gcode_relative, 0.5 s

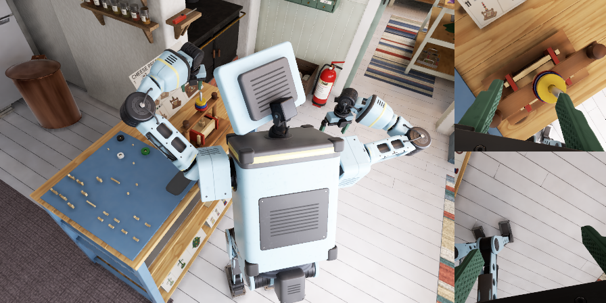R 326 -380 939, 1 -1 -100, 1 -100 1, 110. L 521 264 1123, 31 2 -95, 6 -100 0, 60. Base. Camera -501 345 1892, 63 -16 -76, -20 -98 4

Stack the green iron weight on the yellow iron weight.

T2 G91 G1 X-22.7 Y97.0 Z-42.7 A-0.2 B0.4 C-0.1 S63.0
